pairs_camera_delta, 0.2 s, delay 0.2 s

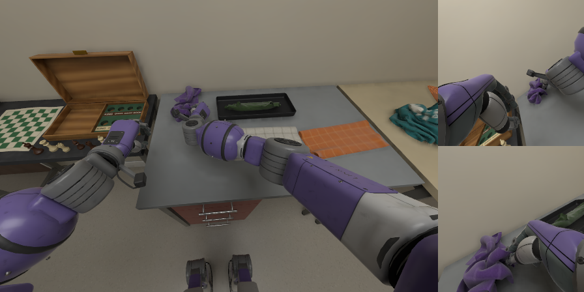R -121 -166 675, -51 -20 84, 69 -68 25, 0, tips 14 45 125, 25 50 126, 6 53 126, -10 43 56. L -229 -24 451, -5 6 100, 1 100 -6, 17, tips 15 -31 124, 24 -62 125, 6 -63 125, -10 -40 66. Base. Head -5 55. Camera 1296, 0 -57 -82

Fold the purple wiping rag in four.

R: position x=+9 y=-4 z=-26 rotation rx=+0.1 ry=-0.2 rz=-0.1 thumb thumb_x=+4 thumb_y=+23 thumb_z=-9 index index_x=-5 index_y=-13 index_z=-5 middle middle_x=+0 middle_y=-11 middle_z=-6 ring ring_x=+0 ring_y=-1 ring_z=+0 | L: position x=+0 y=+0 z=+0 grip=+1 thumb thumb_x=+0 thumb_y=+1 thumb_z=+0 index index_x=+0 index_y=+0 index_z=+0 ring ring_x=+0 ring_y=+0 ring_z=+0 | base forward=+0 left=+0 turn_left=+0.0
